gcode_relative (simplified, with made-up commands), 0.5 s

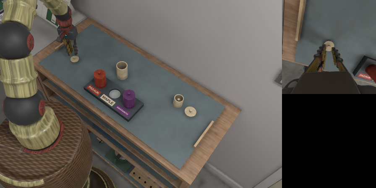R 605 153 88, 0 0 -100, 0 -100 0, 20. Base. Camera -311 -482 1232, 55 13 -83, 28 -96 3

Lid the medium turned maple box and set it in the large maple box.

G91 G1 X-0.1 Y0.1 Z-18.2
